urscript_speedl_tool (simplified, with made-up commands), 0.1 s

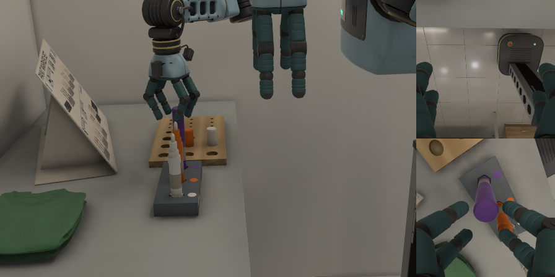R -94 388 1154, 2 100 -1, 86 -3 -51, 36, tips 19 -26 131, 19 26 131, -19 24 131, -19 -24 131. L 80 183 685, 0 100 0, 2 0 100, 112, tips 19 66 131, 19 -66 131, -19 -66 131, -19 66 131. Base. Camera 560, -2 37 93, 100 4 0

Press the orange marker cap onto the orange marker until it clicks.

right: speedl(in_tool([0.022, -0.007, -0.103, 0.00, 0.00, 0.00]), a=5)
right: rq_move(174)
right: set_thumb([0.000, 0.000, 0.000])
right: set_index([0.000, 0.000, 0.000])
right: set_middle([0.000, 0.000, 0.000])
right: set_ring([0.000, 0.000, 0.000])
left: speedl(in_tool([0.000, 0.000, 0.000, 0.00, 0.00, 0.00]), a=5)
left: rq_move(0)
left: set_thumb([0.000, 0.000, 0.000])
left: set_index([0.000, 0.000, 0.000])
left: set_middle([0.000, 0.000, 0.000])
left: set_ring([0.000, 0.000, 0.000])
set_base([0.000, 0.000, 0.00])
